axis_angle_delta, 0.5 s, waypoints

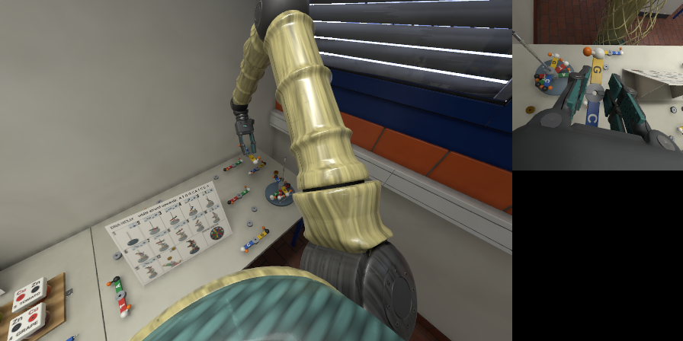R 649 -493 333, -58 25 -77, 38 92 1, 33. Base. Head -42 43. Camera 112 -57 841, 54 -49 -68, -67 -74 0

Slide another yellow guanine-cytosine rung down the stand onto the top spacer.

position: -12.1 -12.5 1.8; rotation: -0.02 0.02 1.00 29.8; gripper: 2.3
base: 0.0 0.0 0.0
